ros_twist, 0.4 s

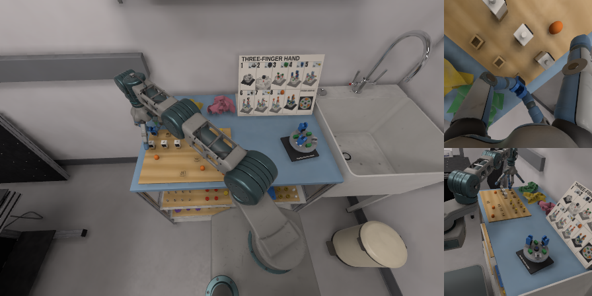R 574 481 67, 0 -1 -100, 0 100 -1, 21, tips 0 -19 156, 120 0 141, 0 21 156, -120 0 142. Base. Head -2 57. Camera 11 161 730, 55 -2 -83, -3 -100 0

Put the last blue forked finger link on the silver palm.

twist: {linear: {x: 0.000, y: -0.005, z: 0.042}, angular: {x: 0.00, y: 0.00, z: 0.00}}
gripper: {position: 0.006}
thumb: {thumb_x: 0.000, thumb_y: 0.003, thumb_z: 0.000}
index: {index_x: -0.020, index_y: 0.000, index_z: 0.013}
middle: {middle_x: 0.000, middle_y: -0.010, middle_z: -0.008}
ring: {ring_x: 0.018, ring_y: 0.000, ring_z: 0.013}
cmd_vel: {linear: {x: 0.000, y: 0.000}, angular: {z: 0.000}}
head: {pan: 0.00, tilt: 0.00}
